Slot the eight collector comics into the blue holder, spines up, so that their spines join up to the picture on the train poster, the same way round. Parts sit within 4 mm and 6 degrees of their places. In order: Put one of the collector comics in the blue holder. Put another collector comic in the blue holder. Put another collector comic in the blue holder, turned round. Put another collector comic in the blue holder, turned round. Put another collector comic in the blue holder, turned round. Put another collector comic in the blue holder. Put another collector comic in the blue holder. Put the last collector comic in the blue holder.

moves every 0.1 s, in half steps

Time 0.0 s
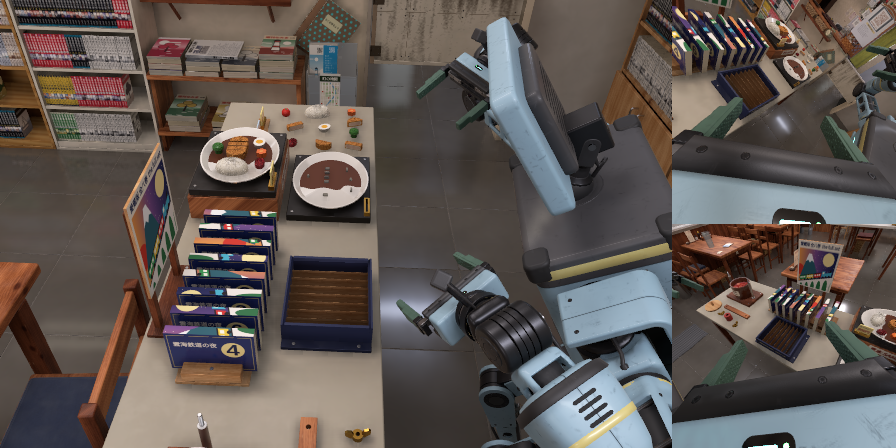C540 R553642511424546454442485580110e602674588 L538662409469543585577460549110e599662303

hold
R500496500 L500496500
R503484500e501486499 L501484499e506480500
R503470500e504472499 L501470499e508462501
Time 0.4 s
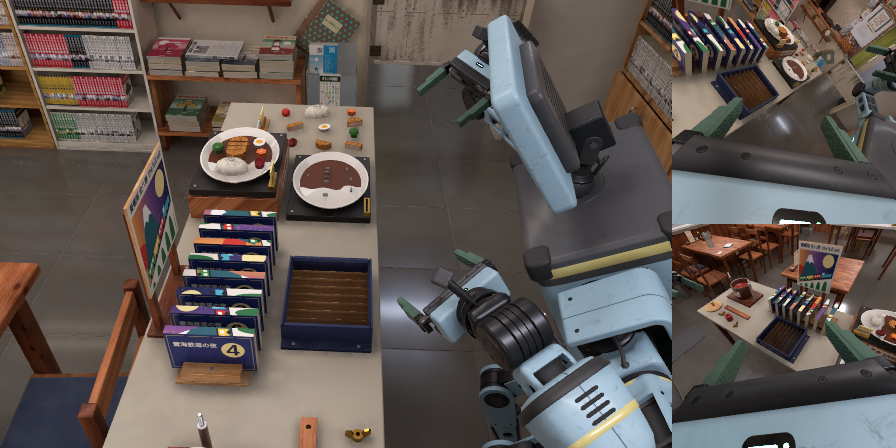C540 R553640511424545454442485580110e602672588 L538659408469543585578460549110e599661303

R503458500500500503500e504462499 L503460500500500503500e506456500
R501450499e499454496 L501450501e497462500
R501452499e499456496 L500450500e494466500
R501460499e503462497 L500462500e496470498
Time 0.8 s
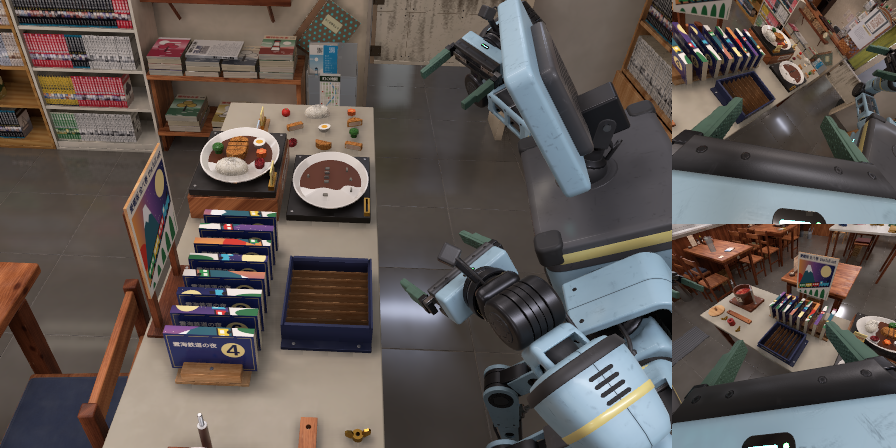C540 R554629511423545454442484580110e602663587 L539649408468542585578461549110e600652303

R500464500e507466499 L500466500e499468499
R503466500e510466499 L501464501e499468499
R503464500e509466498 L503464500e496474498
R501460499501500501500e511462498 L501460499501500501500e496474498
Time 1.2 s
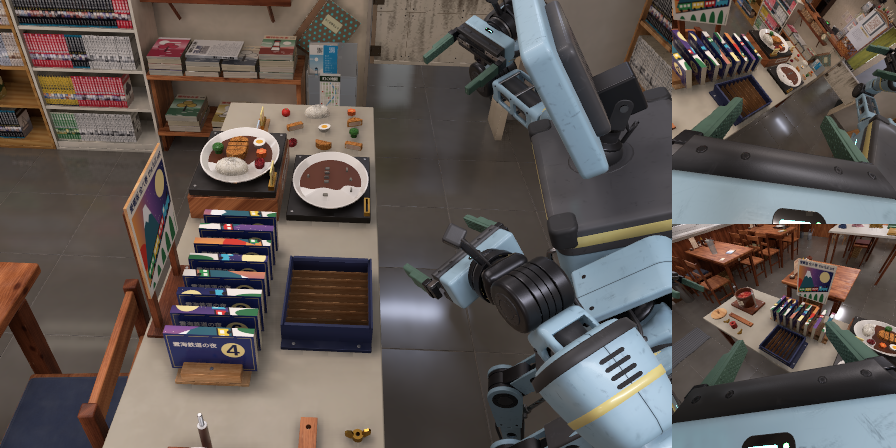C540 R554621511423544454442484580110e603656587 L539641409468542585578461548110e599646303

R501454499e514456498 L500454500e492472499
R500460500e517458498 L501460501e489478499
R501462501e517462498 L503464500e477496501
R501460501e519462497 L501460499e466516506
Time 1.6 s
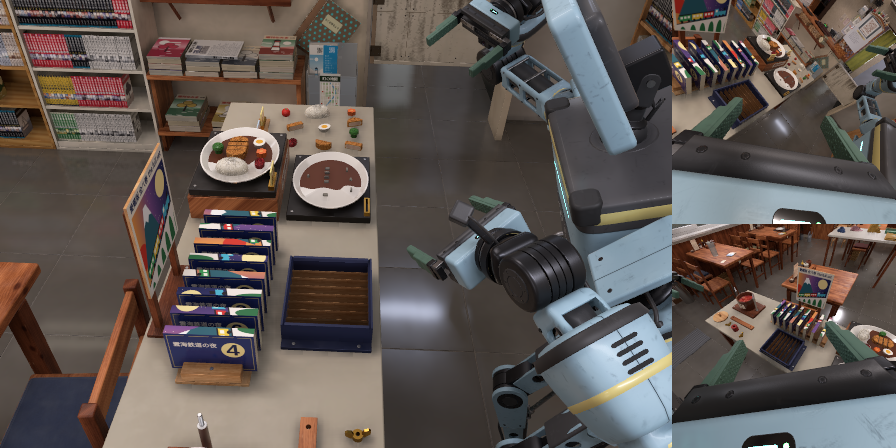C540 R555612511423544454442483580110e607646586 L540632408468541585578461548110e596642303

R500458500e521460497 L500460500e467512511
R497462500e523462496 L497464500e475500511
R496472501e524468494 L497470503499500499500e482494513
R494482500499500499500e530476495 L497482503e494488511
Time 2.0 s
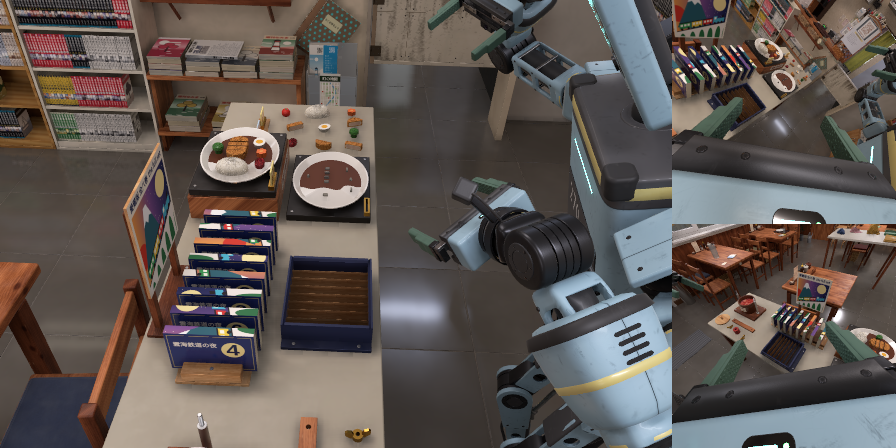C540 R554605511423545454442483580110e611638585 L539625408468542585578461548110e590643305

R491496502497500497500e520488496 L494498502497500497500e498494507
R491508502e506500498 L494508500e496502504
R494508500500500497500
hold
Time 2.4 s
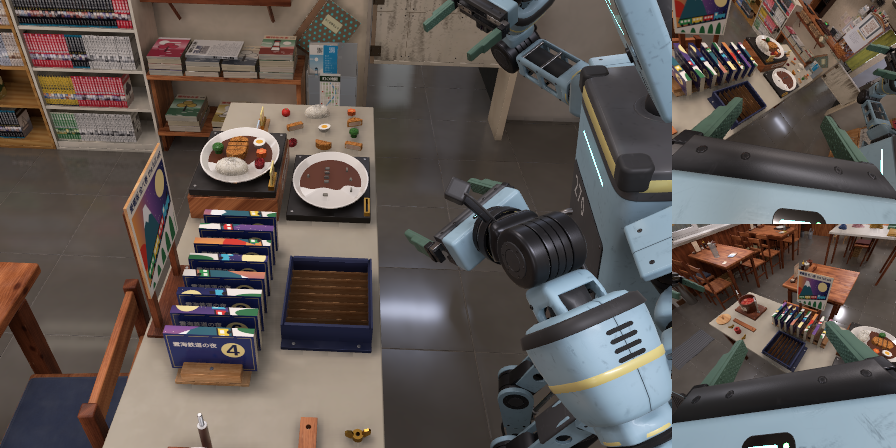C540 R553606511424546453442485580110e614637585 L538626409469543585577460549110e590643306

L503494500501500501500
R503496500
B502502502
B506507508
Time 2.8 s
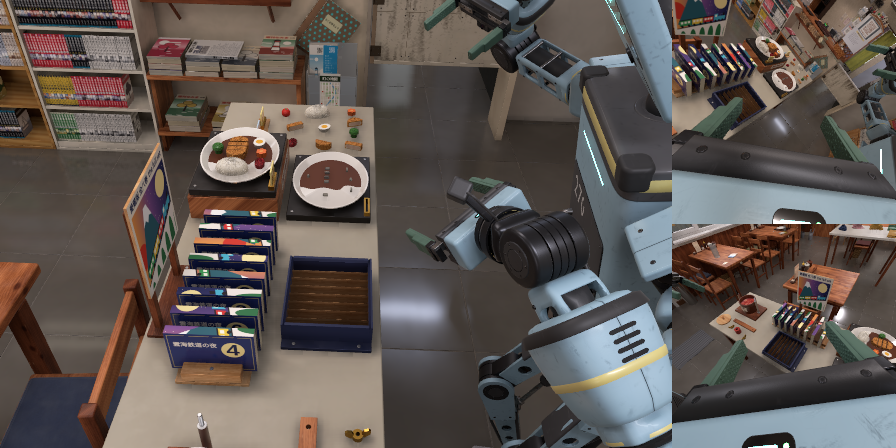C540 R553605511424546453442485580110e613637584 L538625409469543585577460549110e590643306

R499498499 B511515516
B517522524
B521528530
B524532534
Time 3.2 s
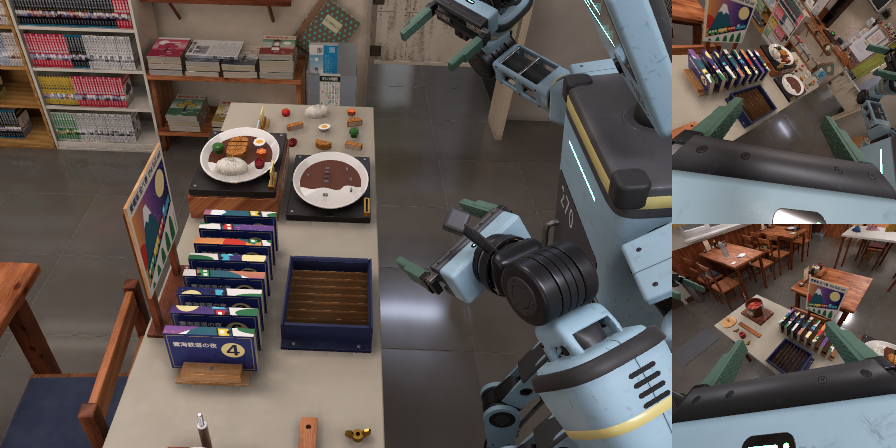C540 R538605495428546447436485575110e596637575 L532625392462543582573460555110e591643296

B526534536
L501498499 B526534537
B524532535
B522529531
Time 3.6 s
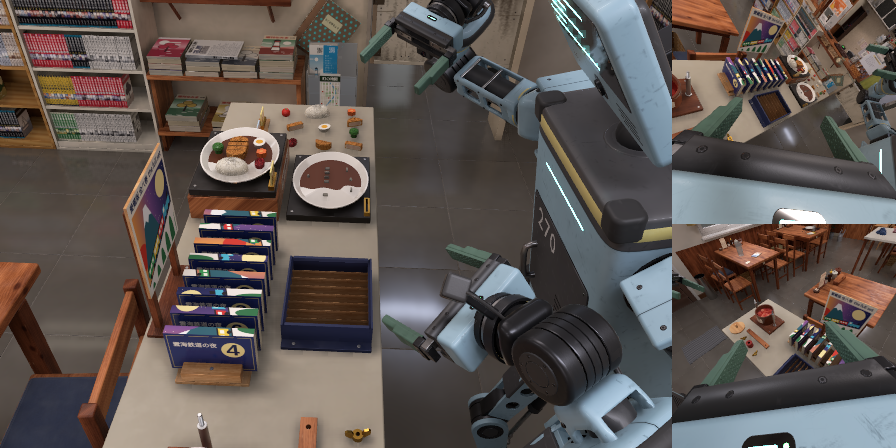C540 R520605471434546440428485568110e569637557 L525625368454542578567459562110e594642279

B518524526
B514518520
B508510512
hold
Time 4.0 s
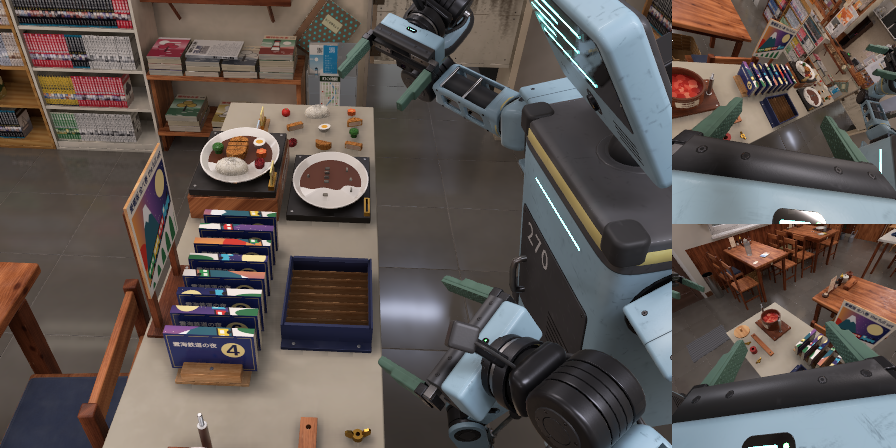C540 R512605458438546437424485564110e554637545 L522625356450542575564459566110e597642269

hold
hold
hold
hold
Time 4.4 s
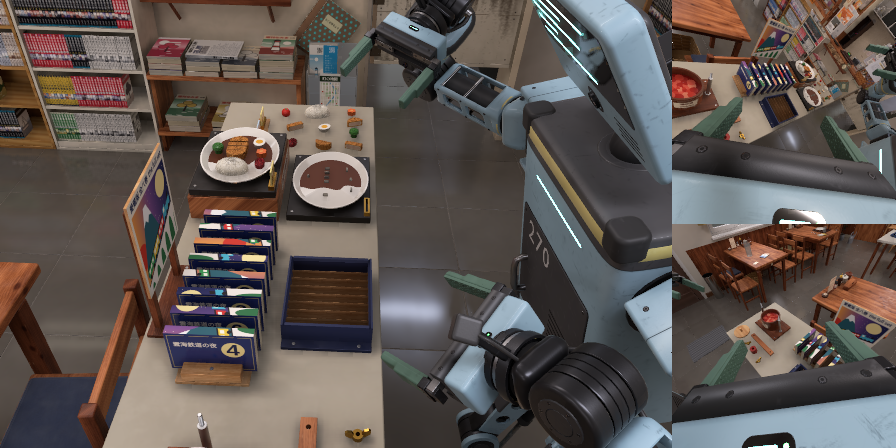C540 R513605460437546437425485564110e555637546 L523625357450543575564460566110e597642270

hold
hold
L501498501
hold
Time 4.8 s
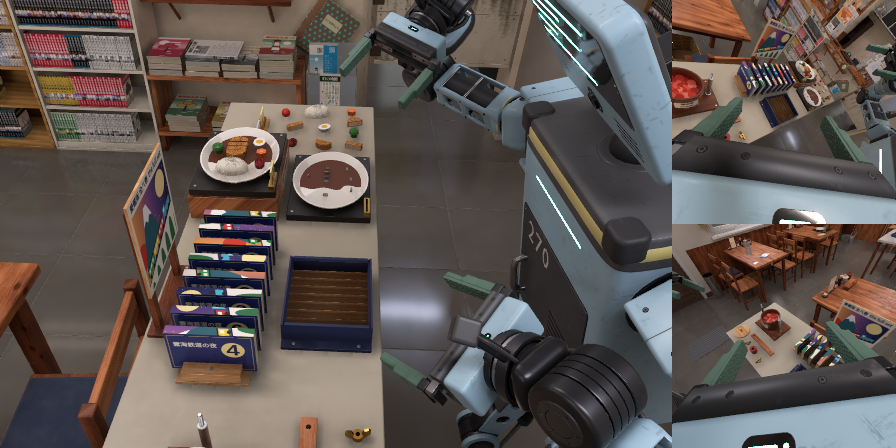C540 R513605460437546437425485564110e554637546 L523625357450543575564460566110e597642269

hold
hold
R494502500499500499500
R486504499498502494500
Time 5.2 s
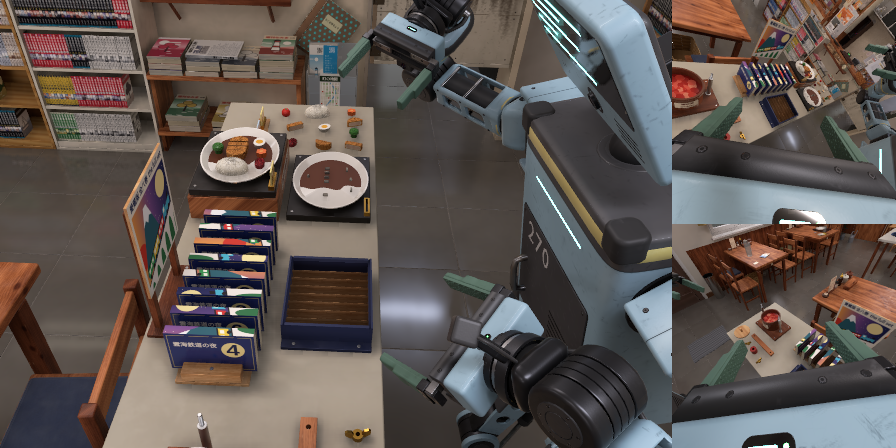C540 R512605460438546437424486564110e554637545 L523625357450542575564460566110e597642269

R475510498496504490500e493498495
R460514498495506486500e493496495
R446522497494510481500e489498491
R438530496494512478500e487498488
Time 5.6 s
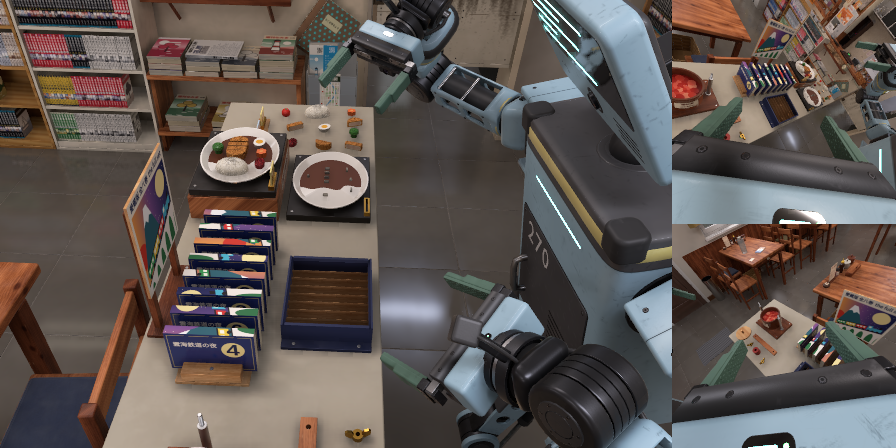C540 R505608459440550438427496568110e552637544 L523625357450542575564460566110e597642269

R427542496494514476500e484500488
R416554499495518473500e481500485
R411566502496520471500e480500483
R408578504498524470500e480498483
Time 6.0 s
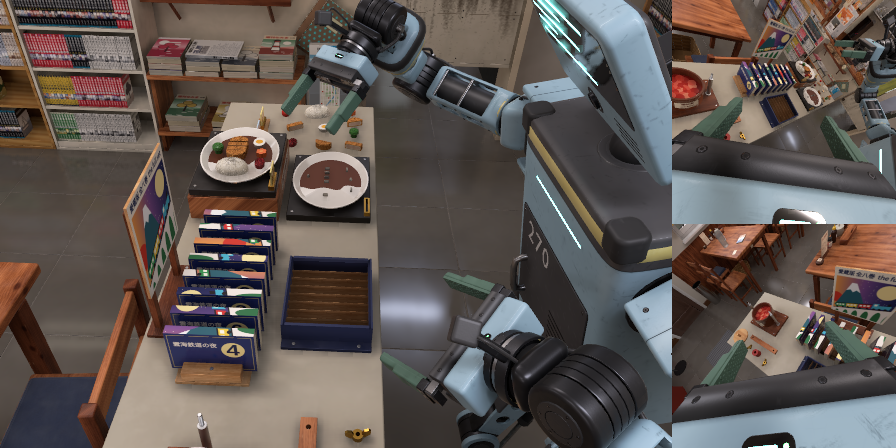C540 R485623459444561444438514577110e548637541 L523625357450542575564460566110e597642269

R406592511500526470500e478498482
R408602520503528470500e480498480
R413610526507530472500e480498480
R420616536512532474500e480496480
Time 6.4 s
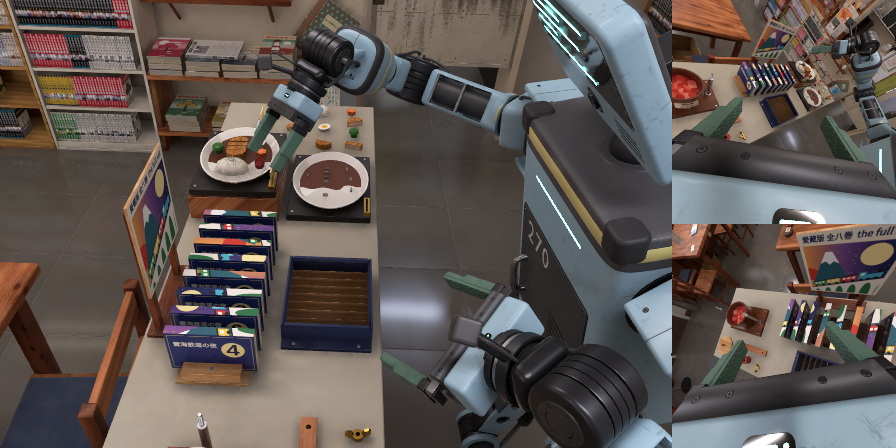C540 R468642463448573456457522588110e544637537 L523625357450542575564460566110e597642269

R427618544513532475500e481498482
R436612551514532480500e484498482
R445608559518530484500e485498484
R455598564518528487500e487498485
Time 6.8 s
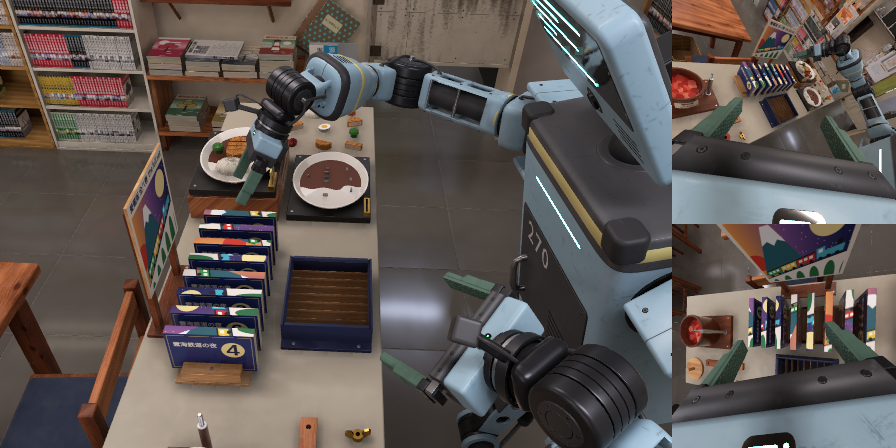C540 R453670475453586479485516598110e540636533 L523625357450543575564460566110e597642269

R465586563518526490500e488498487
R472570562517524493500e491496487
R478558557516520494500e492498488
R484544546512514495500e493498493
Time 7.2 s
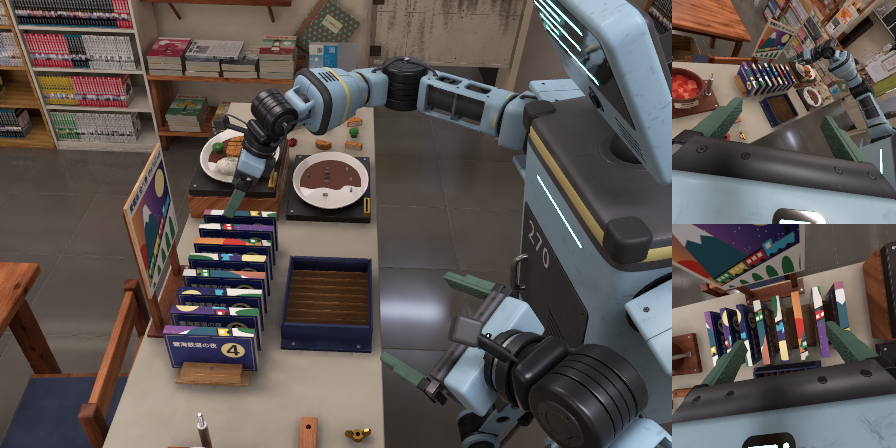C540 R447684488457590497501504600110e538636530 L523625357450542575564460566110e597642269

R489534536510510496500e495500494
R493518525507508499500e497498497
R498508513
hold
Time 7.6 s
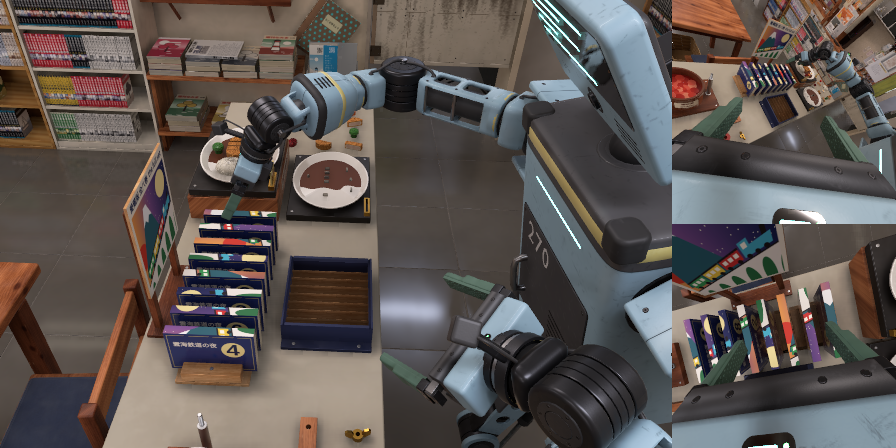C540 R446688493458591502506500600110e537636529 L523625357450542575564460566110e597642269

hold
hold
R499502499500500500460
R499510499501500499460
R496528498501500499460
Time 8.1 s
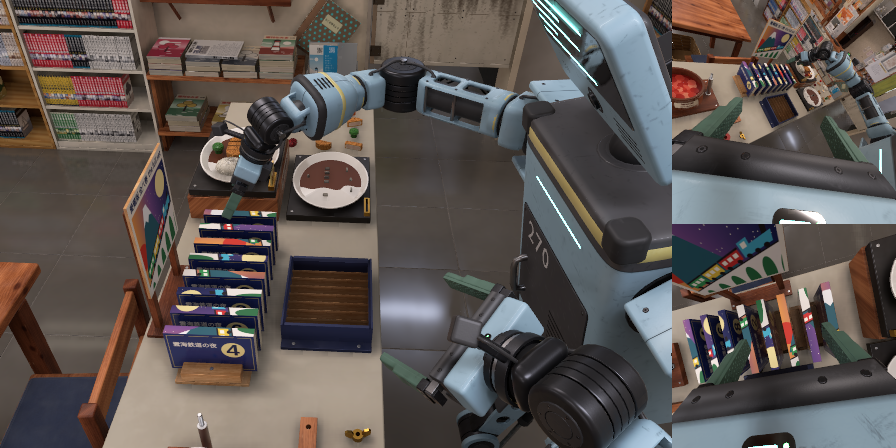C540 R446689493458591503506500600093e537636529 L523625357450542575564460566110e597642269

R493546501501498499460
R490564501501498499460
R487572501500500497469
R489568499500500497500
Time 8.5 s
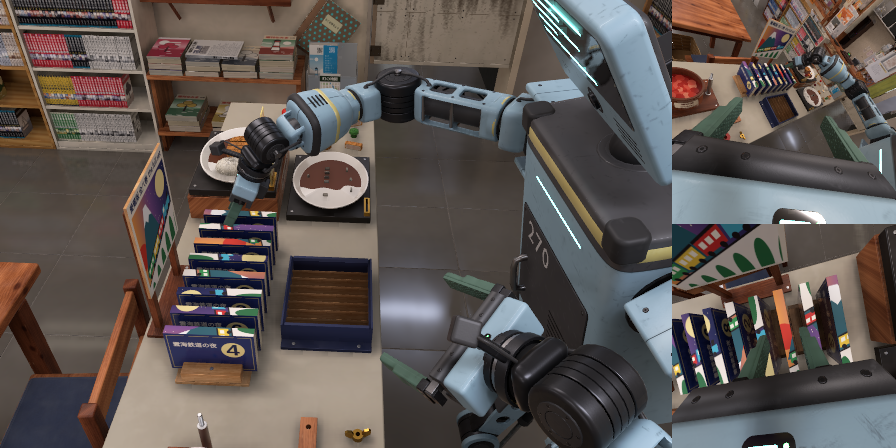C540 R444702493460591503505499600035e535642526 L523625357450543575564460566110e597642269

R490554498
R493534501
R497514500
R500504500
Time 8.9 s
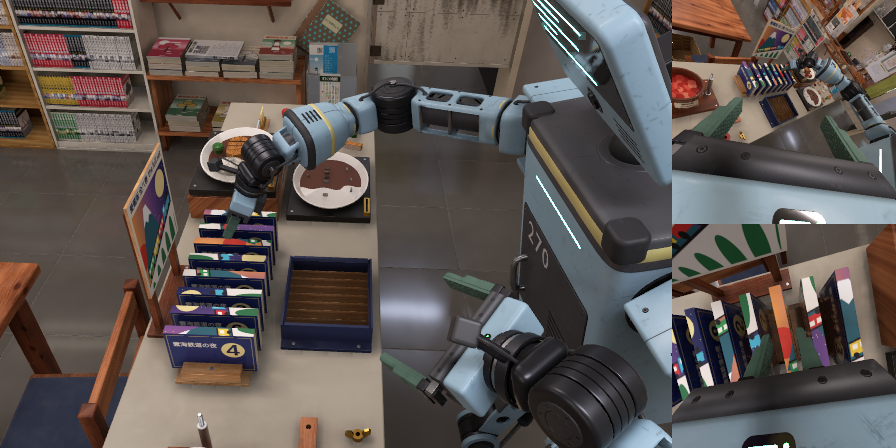C540 R443710493460592503505499600033e534645523 L523625357450542575564460566110e597642269

hold
hold
hold
hold
R499504501
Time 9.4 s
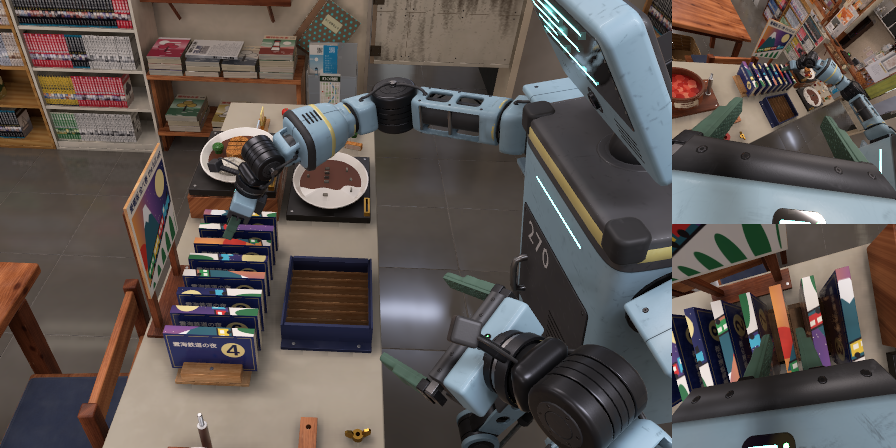C540 R443710493460592503505499600033e534645523 L523625357450542575564460566110e597642269

R500510500
R499524499501498499500
R499536499
R499542499
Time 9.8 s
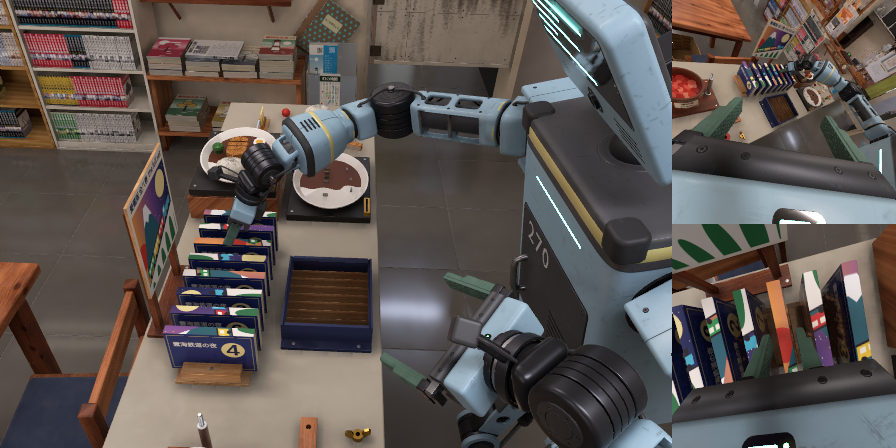C540 R443716492460592503504498600033e533648522 L523625357450542575564460566110e597642269

R501540499
R500526500
R500514500
hold
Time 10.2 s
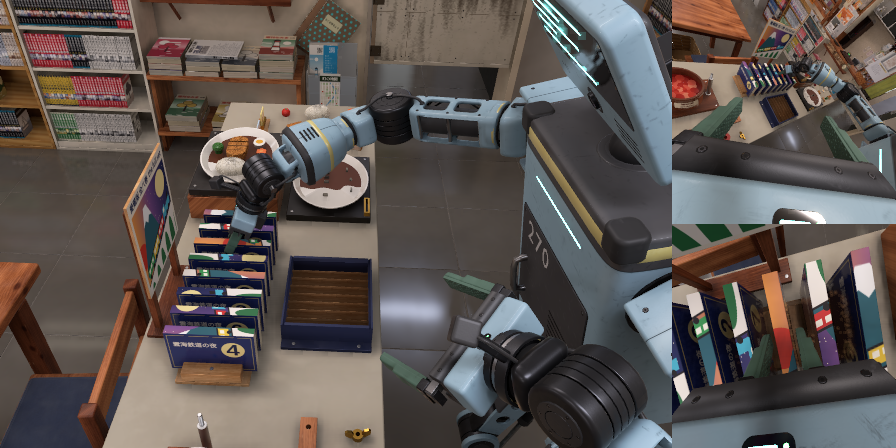C540 R443721492460592503504498600033e533650521 L523625357450542575564460566110e597642269

hold
R500500500500500500467
hold
hold
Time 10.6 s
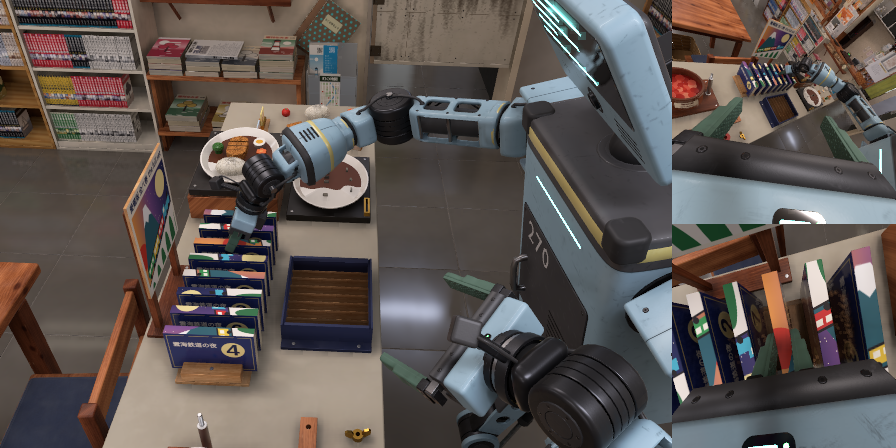C540 R443721492460592503504498600019e533650520 L523625357450542575564460566110e597642269

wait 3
R500496500
R500490500
R500470500
R500448500
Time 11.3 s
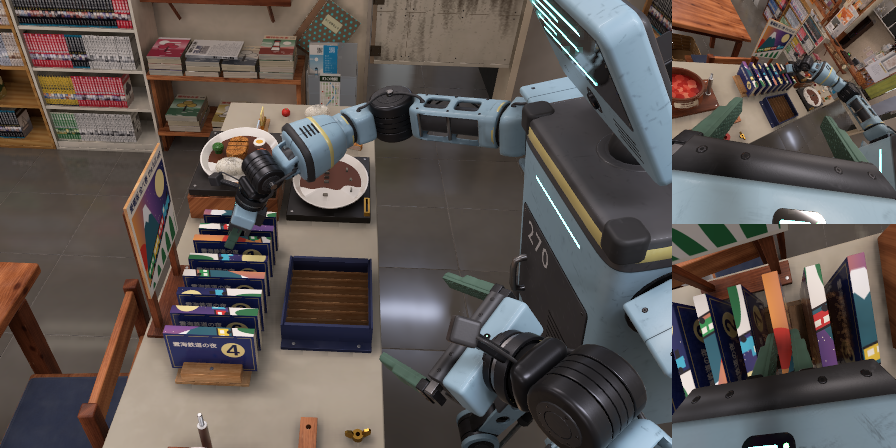C540 R443719492460592503504498600019e533649521 L523625357450542575564460566110e597642269

R500424500
R503408497e502454514
R510400491e503450516
R521406484e507456517
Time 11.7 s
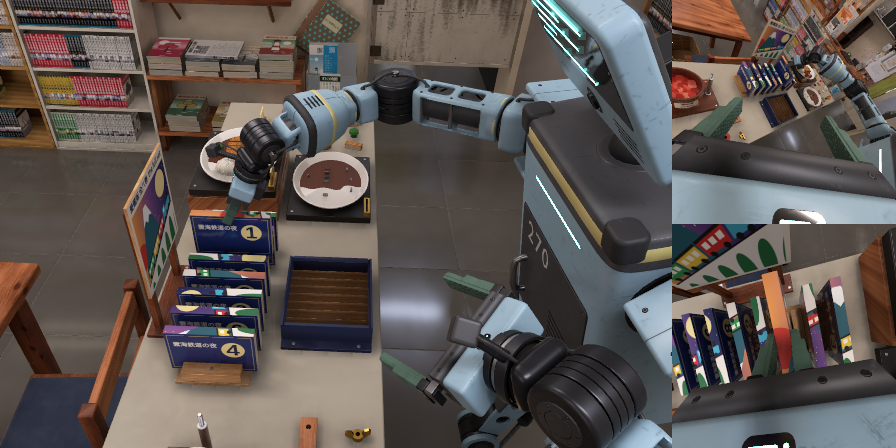C540 R444697491460592503504498600019e534640524 L523625357450542575564460566110e597642269

R539424468e512466519
R558446457e513474521
R573470443
R583488437501500499500
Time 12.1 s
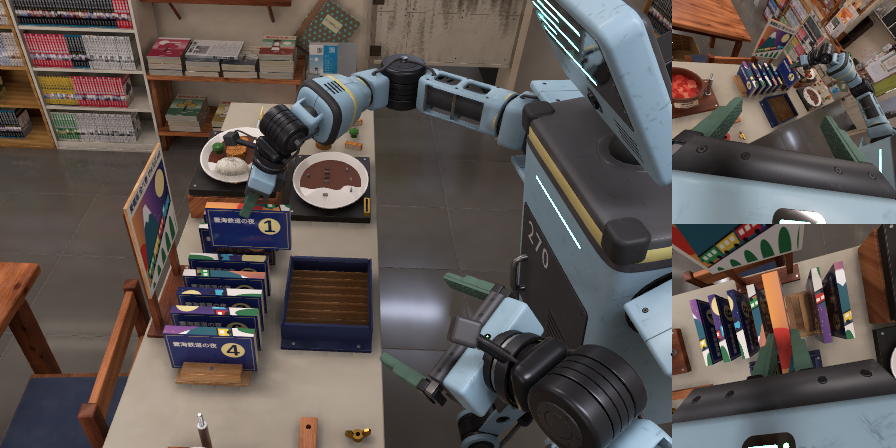C540 R457687481460592504504498600019e537635529 L523625357450542575564460566110e597643269

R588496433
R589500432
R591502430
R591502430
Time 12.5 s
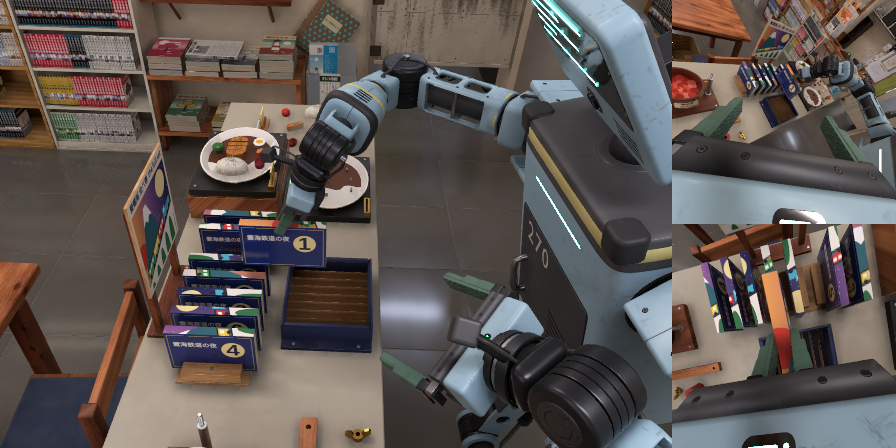C540 R476687466460591504504497600019e538634530 L523625357450542575564460566110e597643269

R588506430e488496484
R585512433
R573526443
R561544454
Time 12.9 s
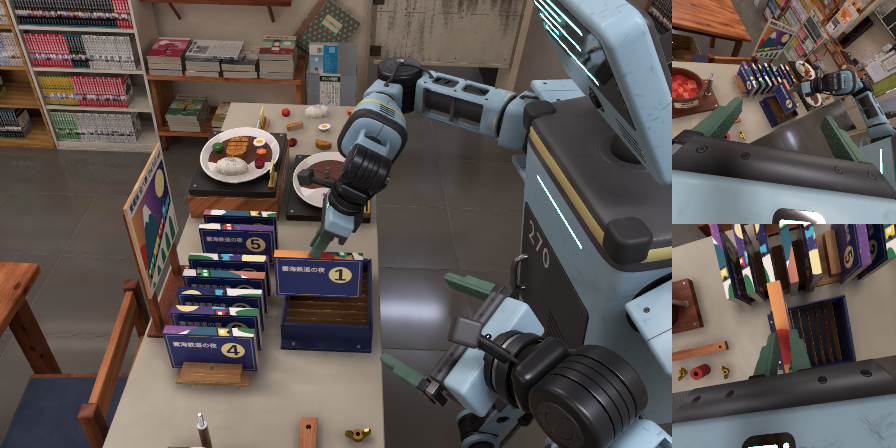C540 R493690453460591504504498600006e535635526 L523625357450542575564460566110e597642269

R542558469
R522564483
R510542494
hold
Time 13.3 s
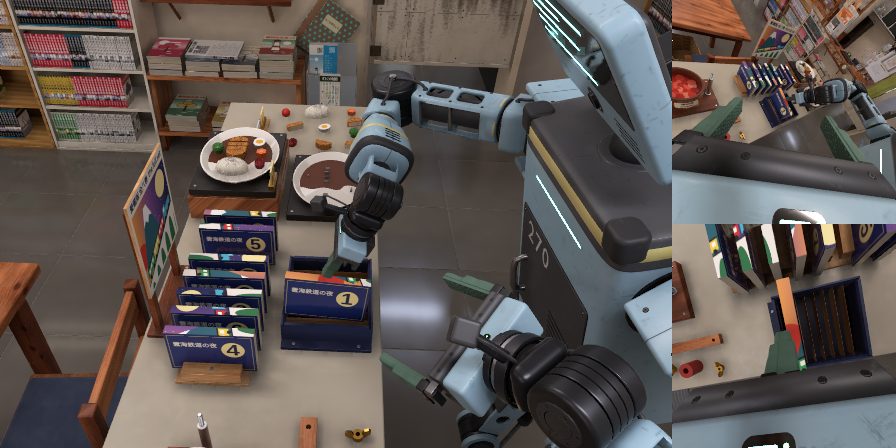C540 R497700449460591504504498600000e533641523 L523625357450542575564460566110e597642269

hold
R500500503500500500540
R501502507500500503540
R500502516498500507540
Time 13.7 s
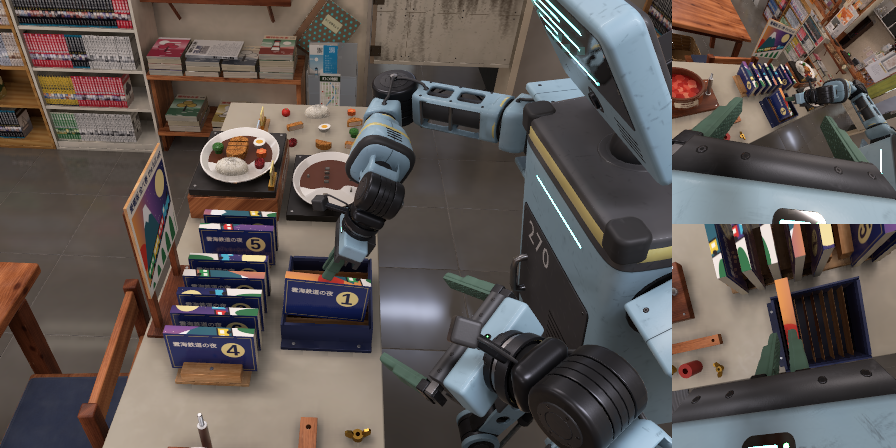C540 R497701450458591504504498600020e533642524 L523625357450542575564460566110e597642269

R502502520499500508531
R502502517501500507500
R501502510500500506500
hold
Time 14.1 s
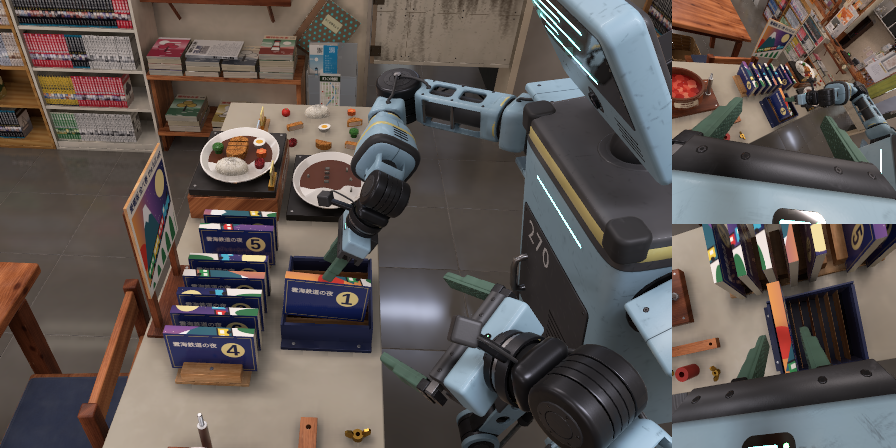C540 R498701453454589503504499600044e536642527 L523625357450542575564460566110e597642269

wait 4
R499502501500500500490
R497506500501500501489
R497518497500502503500
R496530496
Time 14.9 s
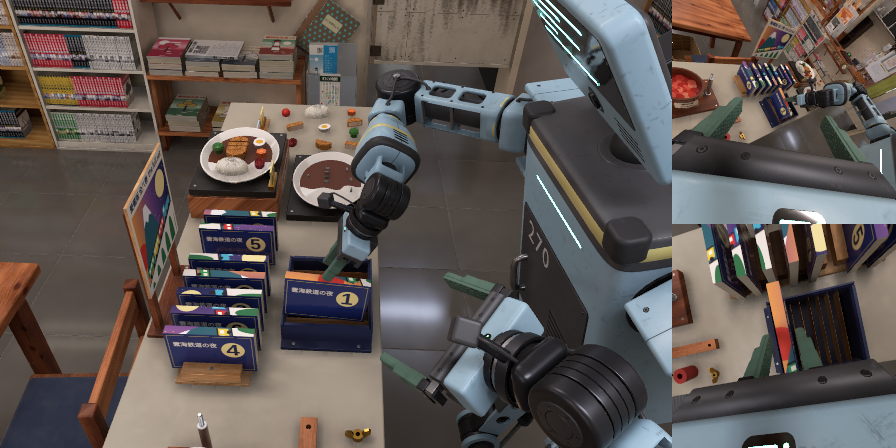C540 R497703453453588504505499600033e536643527 L523625357450542575564460566110e597642269

R497536497
R496534498
R497524500
R500512500501500501500
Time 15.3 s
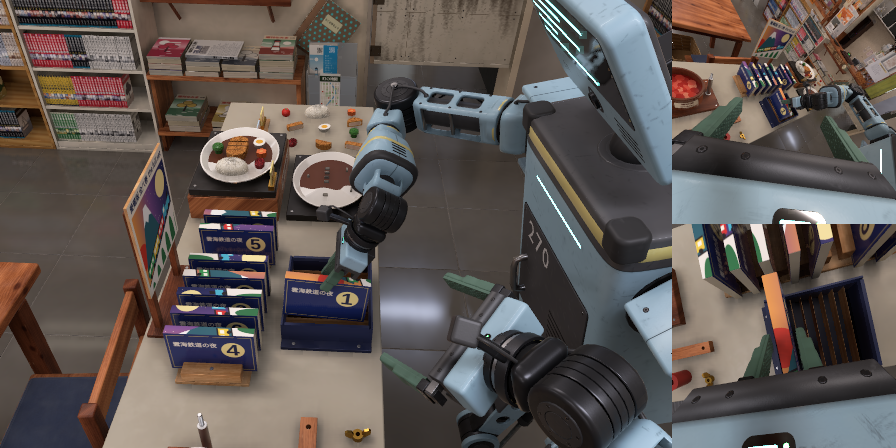C540 R496710453453588503505499600033e536647526 L523625357450542575564460566110e597642269

hold
hold
hold
R499500501500500500467
hold
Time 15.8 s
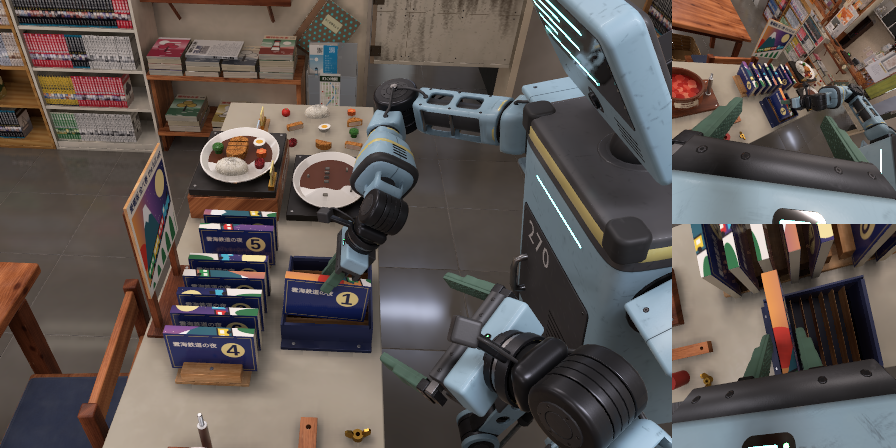C540 R497710453452588504505498600032e536648526 L523625357450542575564460566110e597642269

R500500500
hold
hold
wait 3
R499496499
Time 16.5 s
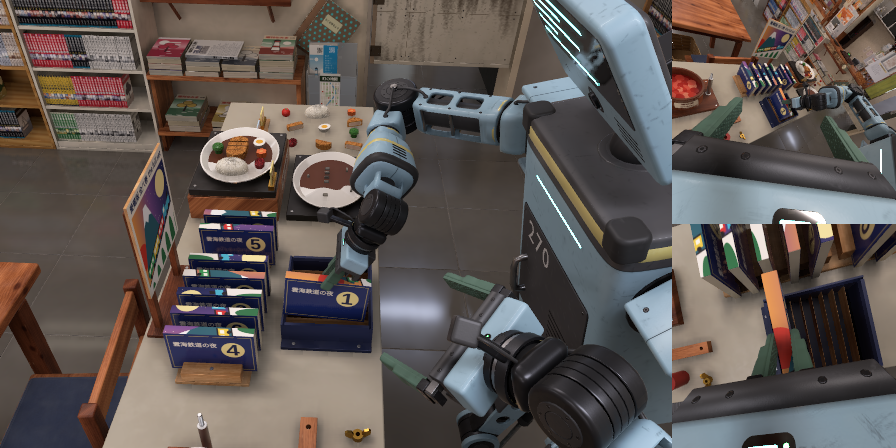C540 R497710453452588504505498600019e536648526 L523625357450542575564460566110e597642269

R499494499
R499484496500500497500
R501478492500500494500
R500478484501500492500e487480485
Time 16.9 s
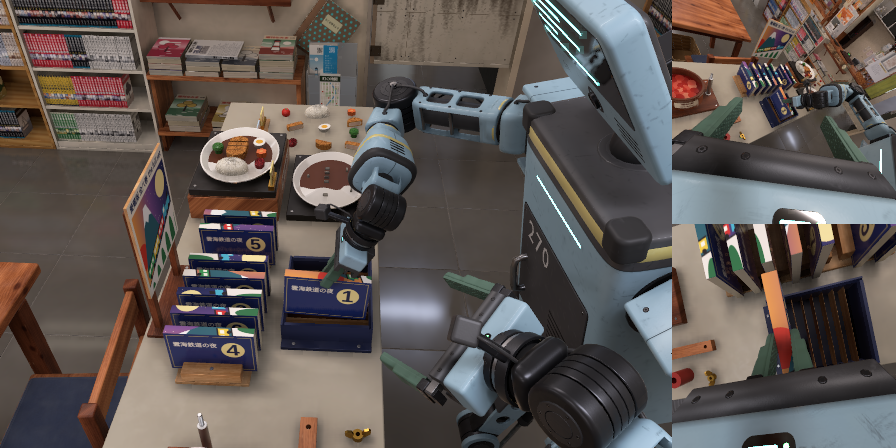C540 R497707452455589504505498600019e535646525 L523625357450542575564460566110e597642269

R498484480501500489500
R498490483501498492500
R501496492499498496500
R500498497
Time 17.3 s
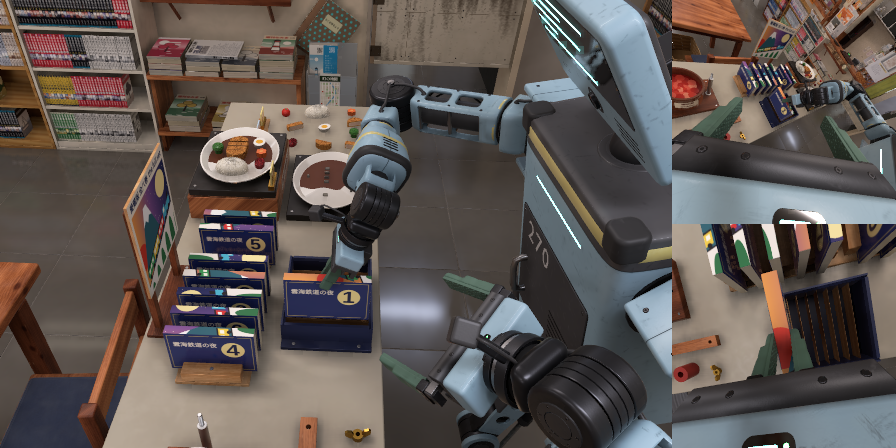C540 R496705449460592504504498600019e533644522 L523625357450542575564460566110e597642269

hold
hold
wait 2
R501508499
R501518499
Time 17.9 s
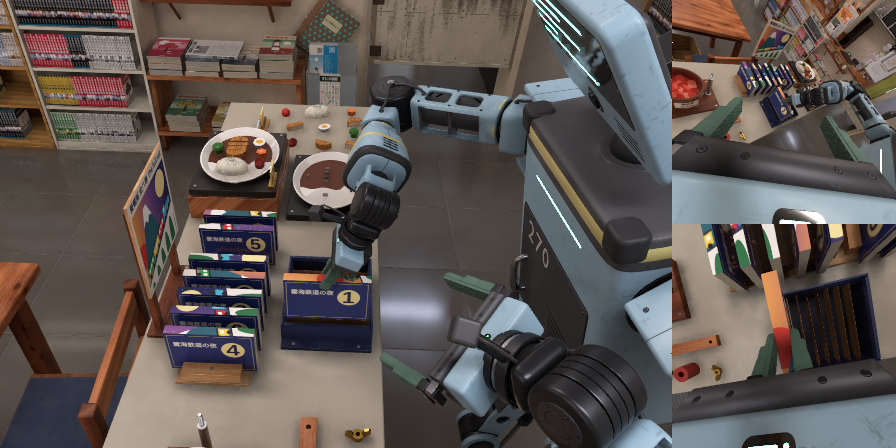C540 R496706449460592503504498600019e533644522 L523625357450542575564460566110e597642269

R501530499
R500536500
R500528500
R500516500
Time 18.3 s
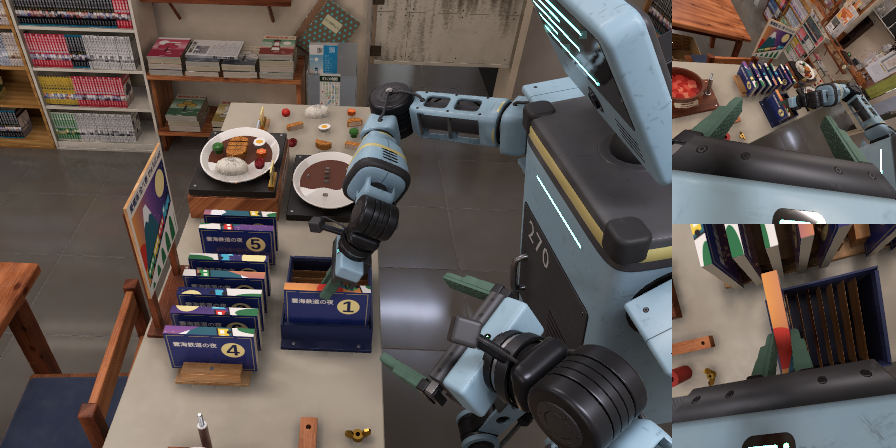C540 R496713448460592504504498600019e533648521 L523625357450543575564460566110e597642269

hold
hold
hold
R500500500
R500504500
